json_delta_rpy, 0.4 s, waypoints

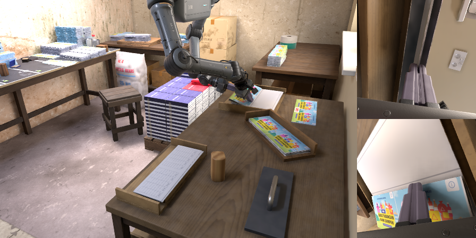R 357 98 53, 13 61 -78, -15 -77 -63, 0. L 236 199 56, 96 16 -22, 21 3 98, 1. Base. Camera 904 -1261 619, -55 72 -43, 80 60 -3

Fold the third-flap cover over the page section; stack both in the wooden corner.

{"right": {"position": {"x": -5.8, "y": -5.6, "z": -18.8}, "rotation": {"roll": -0.4, "pitch": 0.3, "yaw": -0.3}}, "left": {"position": {"x": -0.6, "y": -0.9, "z": 0.3}, "rotation": {"roll": -0.1, "pitch": -0.1, "yaw": -0.1}, "grip": 0.00}, "base": {"forward": 0.0, "left": 0.1, "turn_left": 0.0}}
